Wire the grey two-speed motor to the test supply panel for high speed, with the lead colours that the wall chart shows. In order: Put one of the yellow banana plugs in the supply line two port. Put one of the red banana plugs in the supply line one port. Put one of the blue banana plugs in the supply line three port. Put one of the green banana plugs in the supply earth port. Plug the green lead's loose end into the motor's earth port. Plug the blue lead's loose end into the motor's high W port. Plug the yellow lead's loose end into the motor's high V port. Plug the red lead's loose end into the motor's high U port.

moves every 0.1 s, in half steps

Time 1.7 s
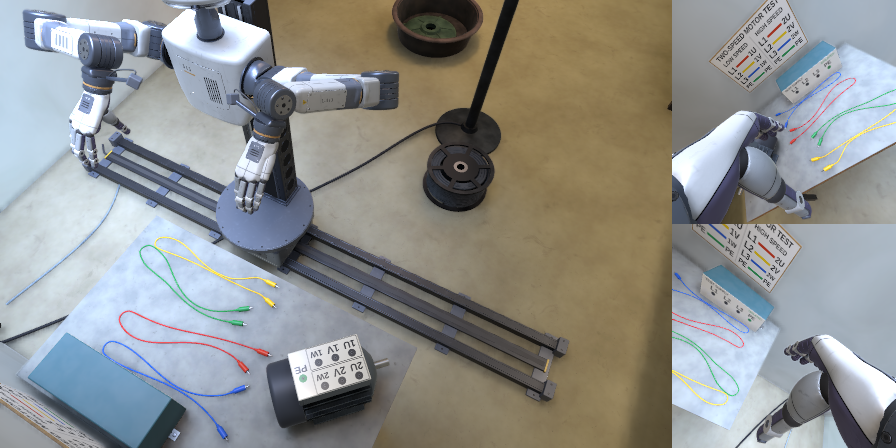C559 R362719434500600500452500412096t515488623i521606624m504606625r487607622l472604602e313694508 L450729410500600500548500588096t515512623i521394624m504394625r487393622l472396602e525712474

hold
Rm500498500
Ri498500500m500481499r500489501l500498501
Ri496500500m500456485r500458494l502476507
Ri495500500m502444462r502436467l506446496
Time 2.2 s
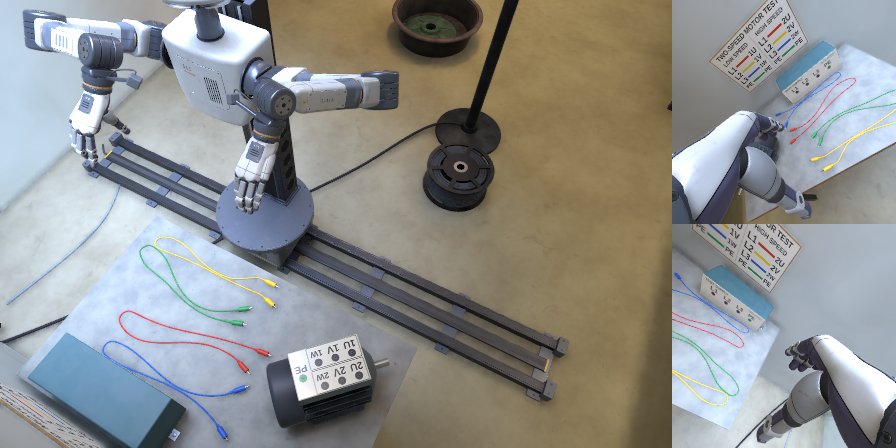C559 R362719434500600500452500412087t515488623i518605624m504574618r487579621l473591608e313694508 L450729410500600500548500588096t515512623i521394624m504394625r487393622l472396602e525712474

Rm502457456r503447447l507438468
Ri498500500m502480467r502475452l504460454
Rm501495486
Rm500499493l501500483
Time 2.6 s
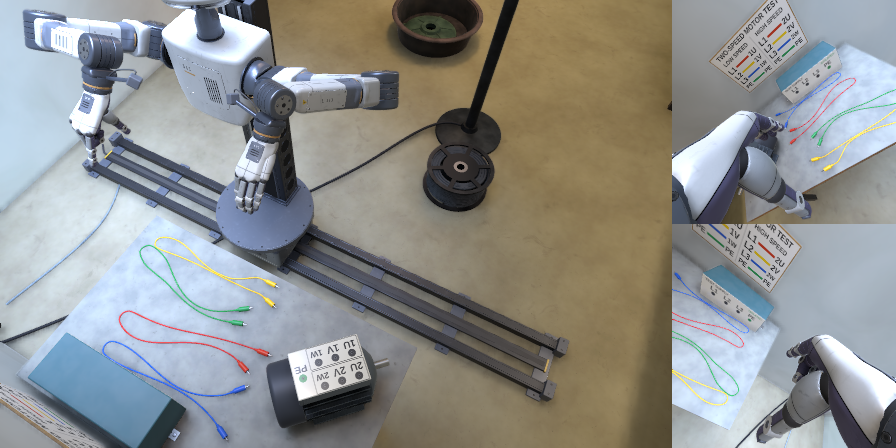C559 R362719434500600500452500412072t515488623i516605624m506543579r490540568l478539564e313694508 L450729410500600500548500588096t515512623i521394624m504394625r487393622l472396602e525712474

Rm500500495r500500498l501500495
Rl501499497 B500501502
Rl500500498 B500503509
B500506519
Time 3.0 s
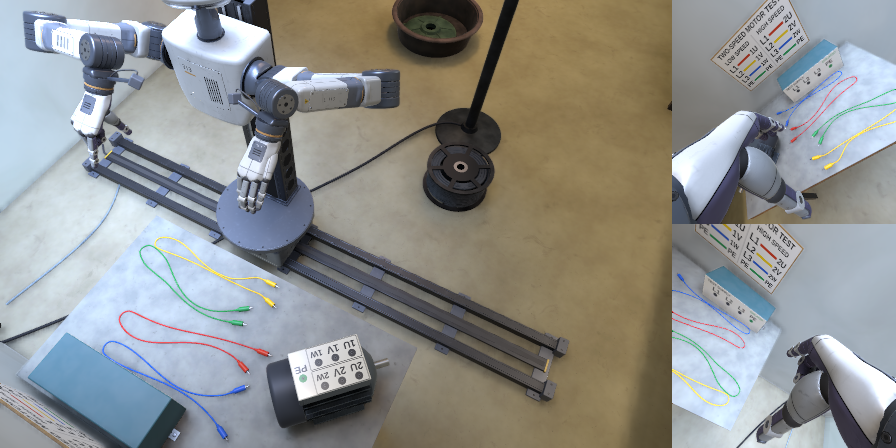C559 R364719432500600500454500411072t515488623i516605624m506543574r490540567l479538560e313694507 L453728410500600500546500589096t515512623i521394624m504394625r487393622l472396602e526712474

B500509529
B500512537
B501515545
B502517553
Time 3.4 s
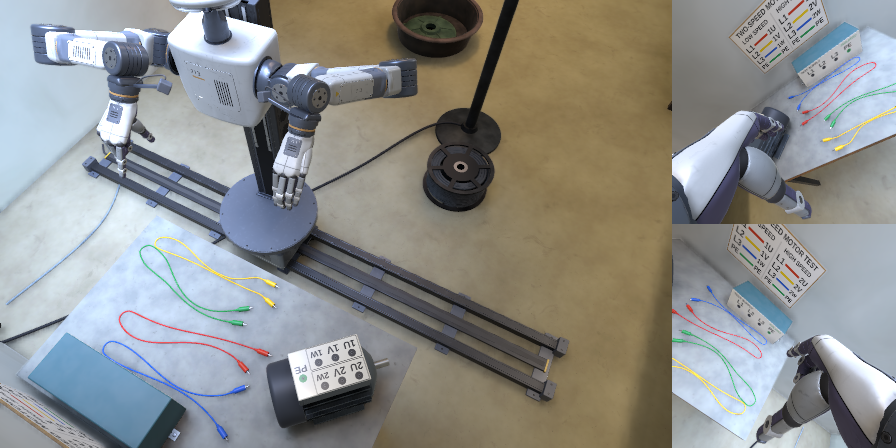C559 R383719425500600500464500407072t515488623i516605624m506543574r490540567l478539560e323694495 L474728413500600500536500593096t515512623i521394624m504394625r487393622l472396602e538712484

B502520561
B503523568
B505525573
B507526576
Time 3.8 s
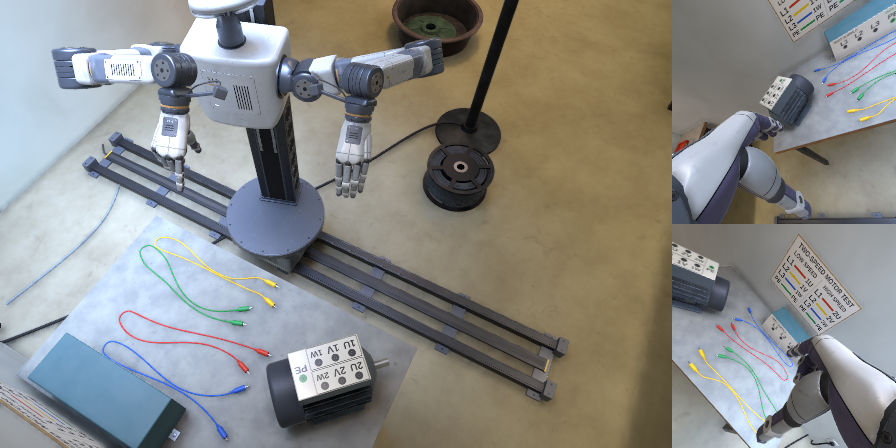C559 R417719416500600500484500401072t515488623i516605624m506543574r490540567l478539560e343694473 L509729422500600500517500599096t515512623i521394624m504394625r487393622l472396602e557713504

B508527580
B510528584
B513527584
B515527584
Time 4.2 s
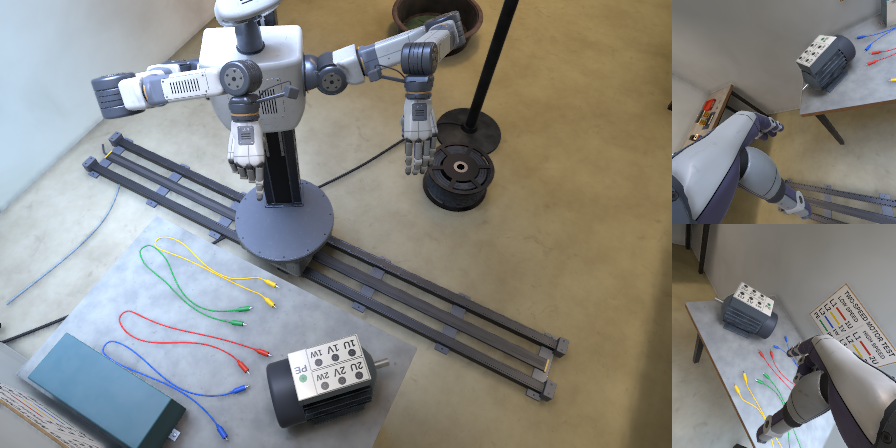C559 R460719411500600500508500400072t515488623i516605624m506543574r490540567l478539560e374694449 L547729439500600500492500600096t515512623i521394624m504394625r487393622l472396602e573713530

B515526584
B516524582
B517522579
B518520575
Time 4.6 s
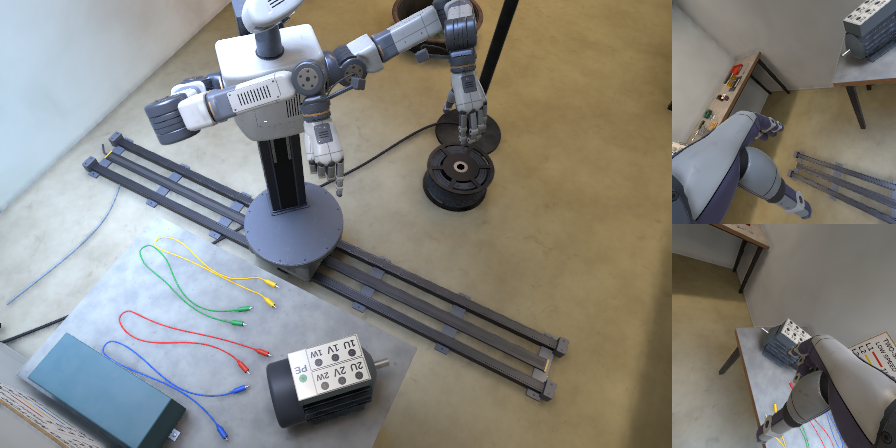C559 R500719414500600500531500405072t515488623i516605624m506543574r490540567l478539560e408694431 L578729462500600500469500595096t515512623i521394624m504394625r487393622l472396602e582713557

B517517568
B516514562
B514512556
B513510549
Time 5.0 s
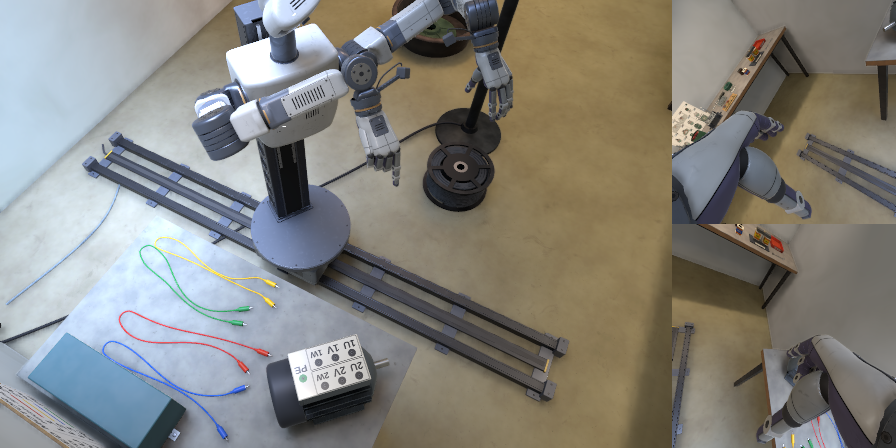C559 R528719420500600500547500412072t515488623i516605624m506543574r490540567l478539560e436694421 L596729482500600500453500588096t515512623i521394624m504394625r487393622l472396602e584713578

B511507541
B509505532
B506504523
B503502513
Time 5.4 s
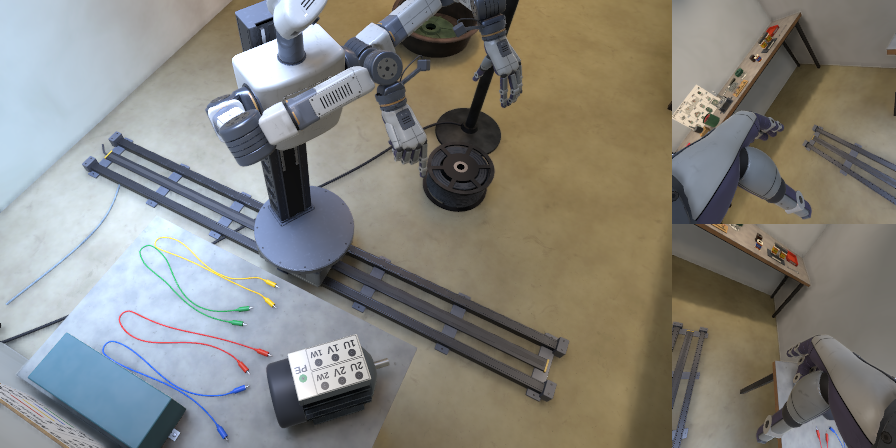C559 R540719425500600500555500416072t515488623i516605624m506543574r490540567l478539560e451694417 L603729492500600500445500584096t515512623i521394624m504394625r487393622l472396602e582713588

hold
hold
hold
hold
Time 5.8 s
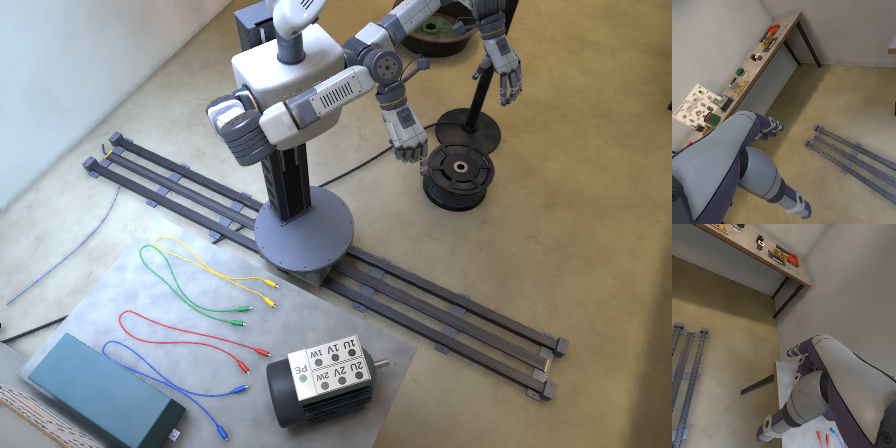C559 R540719425500600500555500417072t515488623i516605624m506543574r490540567l478539560e451694417 L603728492500600500445500583096t515512623i521394624m504394625r487393622l472396602e582712589

hold
hold
hold
hold
R491508495500502500500t500509501i499491501
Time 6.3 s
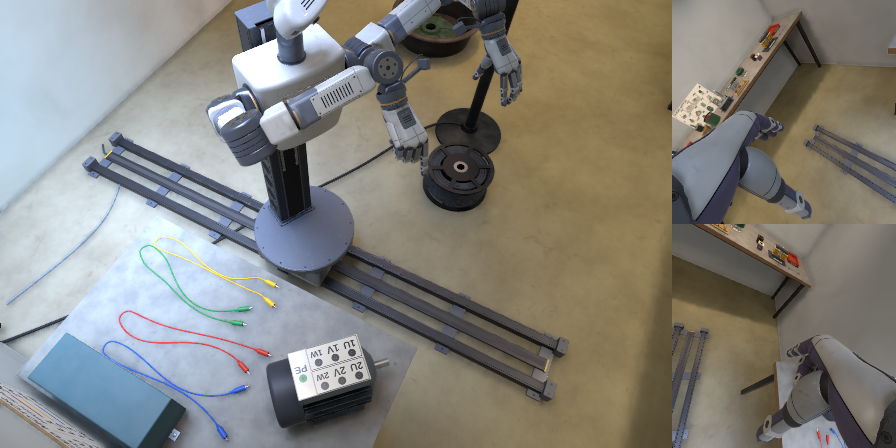C559 R540719425500600500555500417072t515488623i516605624m506543574r490540567l478539560e451694417 L603729492500600500445500583096t515512623i521394624m504394625r487393622l472396602e582712589

R485518489501506498500t500512501i499489501
R467536479501510496500t500513501i500487501
R452550471500516494500t500510497i500487491
R436564462500520494500t500511491i500487486
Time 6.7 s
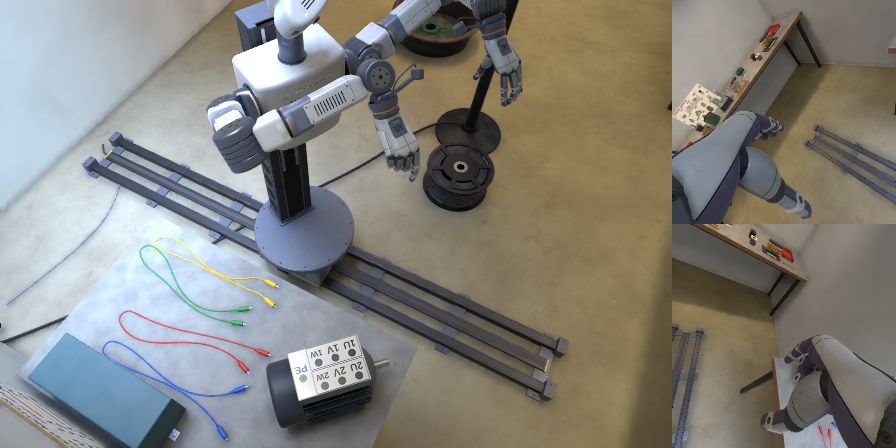C559 R535725422502600500550499413050t515502624i515589624m506543574r490540567l478539560e446697413 L603729492500600500445500583096t515512623i521394624m504394625r487393622l472396602e582712589

R429572457500522494500t501514483i501488483
R427578459502524494500i501490489
R426578461502524494500t501511490i502489496
R426578463502524494500t500511496i501490499
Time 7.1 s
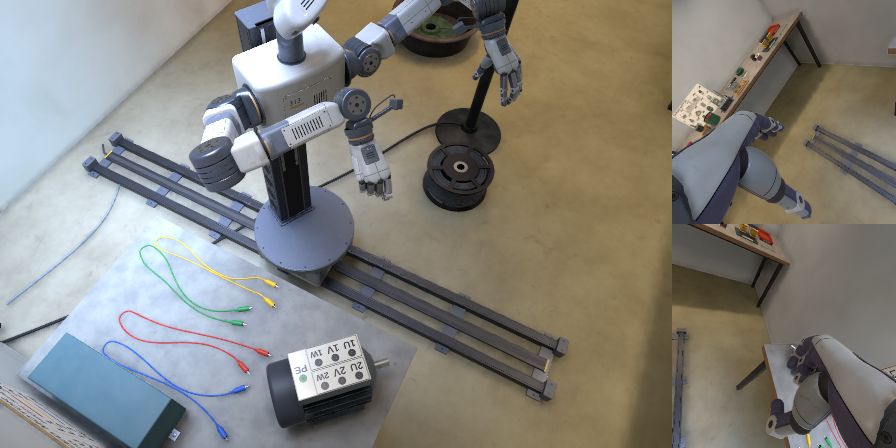C559 R521739414507600500536497407027t517516608i516574608m506543574r490540567l478539560e433704406 L603729492500600500445500583096t515512623i521394624m504394625r487393622l472396602e582712589

R423578464500524494500t501510499i501495500
R423578466500524492500t501509500i501495500
R422578468500524492500t499497499i500498499r500500499
R423576470500524494500t500501498i501493497m500500498r500500497l501501498
